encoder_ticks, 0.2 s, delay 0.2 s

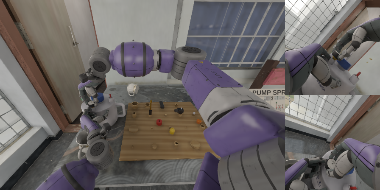R joints 143 51 -102 99 82 -59 35, 612 -186 178, -1 0 -100, 96 29 -1, 31, tips 14 24 124, 24 69 125, 6 70 125, -10 41 57. L joints 86 2 -80 91 -38 -66 160, 593 -201 132, 61 -79 -13, -79 -58 -20, 42, tips 15 -8 125, 15 -86 125, 6 -44 74, -10 -40 66. Torso joints 287. Base. Head -48 31. Camera 182 -67 442, 58 -64 -51, -74 -67 0
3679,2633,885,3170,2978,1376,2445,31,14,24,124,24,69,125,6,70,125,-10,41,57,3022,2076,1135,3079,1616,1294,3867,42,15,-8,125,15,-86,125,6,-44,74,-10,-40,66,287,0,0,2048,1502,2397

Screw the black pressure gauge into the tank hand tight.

3697,2604,869,3203,2873,1290,2702,16,17,37,121,23,60,123,6,63,123,-10,42,56,3021,2075,1136,3079,1622,1294,3867,40,15,-8,125,13,-83,125,6,-44,74,-10,-40,66,287,0,0,2048,1503,2397
